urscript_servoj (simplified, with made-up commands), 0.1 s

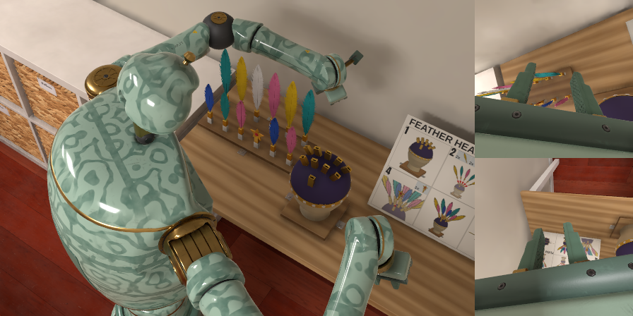R joints 12 93 14 128 126 -112 34, 378 -411 413, 34 -7 -94, -60 75 -28, 28. L joints 99 16 -96 76 99 -115 90, 619 152 335, 42 40 -82, -2 -90 -45, 50. Torso joints 384. Base. Camera -150 -782 1546, 28 55 -79, 89 -46 0
right: servoj([0.2007, 1.6159, 0.2488, 2.2381, 2.1905, -1.9524, 0.5907])
right: rq_move(191)
left: servoj([1.7248, 0.2857, -1.6758, 1.3231, 1.7216, -2.0098, 1.5730])
left: rq_move(139)
set_torso([0.384])
set_base([0.000, 0.000, 0.0000])

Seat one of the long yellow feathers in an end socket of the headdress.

right: servoj([0.1947, 1.4876, 0.2451, 2.2782, 2.0831, -1.9468, 0.4341])
left: servoj([1.6839, 0.4121, -1.6885, 1.4685, 1.5387, -1.9179, 1.4564])
set_base([0.000, 0.000, -0.0002])
